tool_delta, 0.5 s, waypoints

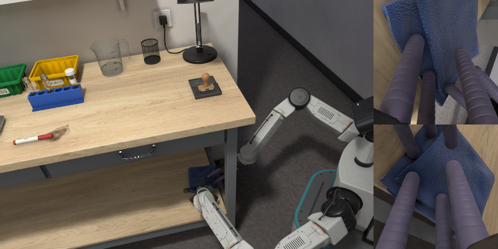R 26 1319 1116, -82 56 -14, -55 -83 -9, 38. L -28 1332 1077, -3 55 83, -2 -83 55, 43. Camera 1605, -5 64 77, 100 9 0

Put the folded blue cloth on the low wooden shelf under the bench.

R496513450491506496568 L500498502500500500501
